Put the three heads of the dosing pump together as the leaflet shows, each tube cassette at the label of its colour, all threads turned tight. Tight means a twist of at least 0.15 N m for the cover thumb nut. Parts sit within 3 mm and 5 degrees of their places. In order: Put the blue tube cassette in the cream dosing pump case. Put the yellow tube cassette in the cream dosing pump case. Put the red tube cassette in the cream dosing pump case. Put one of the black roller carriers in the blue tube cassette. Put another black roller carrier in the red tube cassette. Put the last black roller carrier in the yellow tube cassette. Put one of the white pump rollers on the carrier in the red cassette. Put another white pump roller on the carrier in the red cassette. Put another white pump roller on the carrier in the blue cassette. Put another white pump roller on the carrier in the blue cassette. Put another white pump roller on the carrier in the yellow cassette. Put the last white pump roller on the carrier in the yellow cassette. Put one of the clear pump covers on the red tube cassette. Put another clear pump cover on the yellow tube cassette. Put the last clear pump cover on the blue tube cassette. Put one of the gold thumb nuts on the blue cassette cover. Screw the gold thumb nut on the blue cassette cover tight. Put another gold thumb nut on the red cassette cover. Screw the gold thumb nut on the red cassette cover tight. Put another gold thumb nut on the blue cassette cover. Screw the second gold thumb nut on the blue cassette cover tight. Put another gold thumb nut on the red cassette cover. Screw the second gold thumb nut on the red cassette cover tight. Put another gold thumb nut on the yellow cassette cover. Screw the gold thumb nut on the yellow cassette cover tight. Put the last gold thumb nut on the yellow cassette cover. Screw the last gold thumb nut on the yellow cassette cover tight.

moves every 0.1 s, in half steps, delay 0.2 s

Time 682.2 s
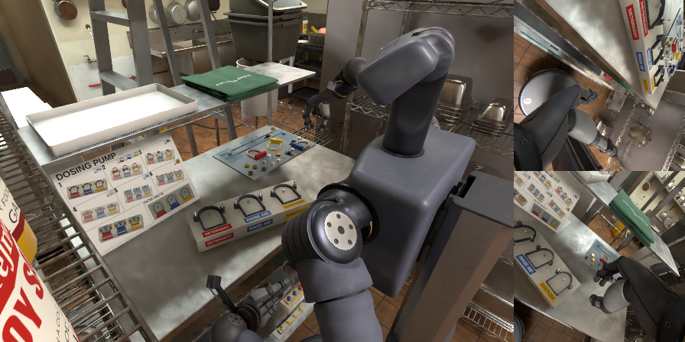C534 R534603469500600500423500564024t515527625i523567625m506566625r490541566l478539560e616586498 L508664361573505568538414465096t515512623i521394624m504394625r487393622l472396602e543639269

B500500578
Re506494500 B500500580
B500500582
B500500583
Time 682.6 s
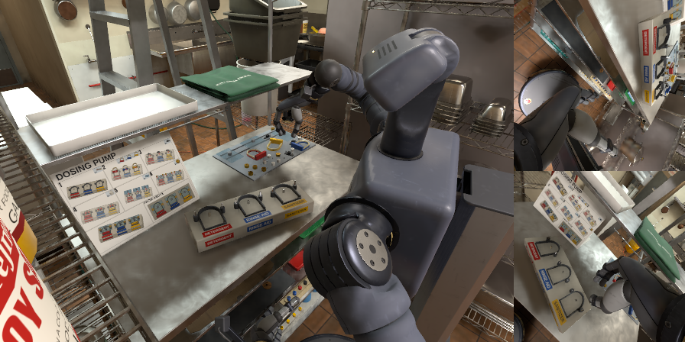C534 R510603457500600500410500543024t515527625i523567625m506566625r490541566l478539560e584585504 L510664345555505583545414476096t515512623i521394624m504394625r487393622l472396602e566639265

B500500584
B500500585
B500500586
B500500586
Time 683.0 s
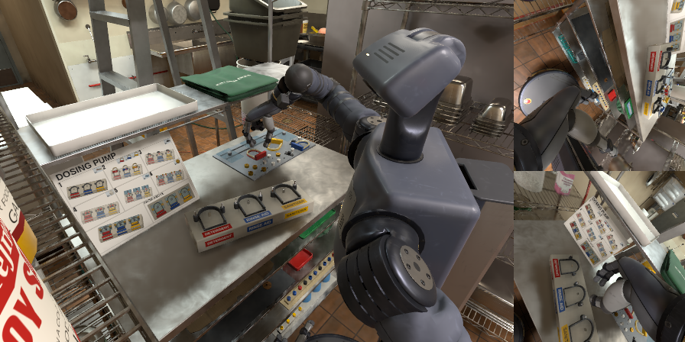C534 R491603440500600500402500522024t515527625i523567625m506566625r490541566l478539560e548585503 L516664332535505594549414486096t515512623i521394624m504394625r487393622l472396602e591639267

B500500586
B500500585
B500500584
B500500583
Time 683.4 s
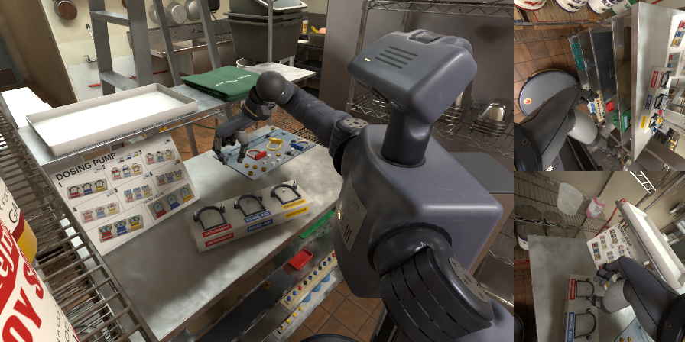C534 R474603417500600500400500496024t515527625i523567625m506566625r490541566l478539560e513585492 L527664318509505599551414500096t515512623i521394624m504394625r487393622l472396602e616639275

B500500582
B500500580
B500500578
B500500575
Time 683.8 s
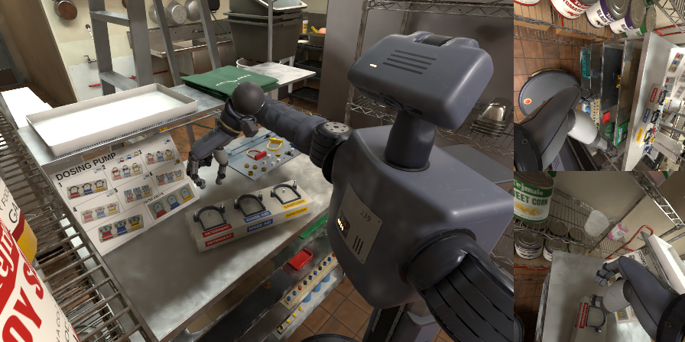C534 R464603390500600500404500471024t515527625i523567625m506566625r490541566l478539560e483585473 L539664308484505599550414512096t515512623i521394624m504394625r487393622l472396602e637639288

B500500572
B500500569
B500500566
B500500562
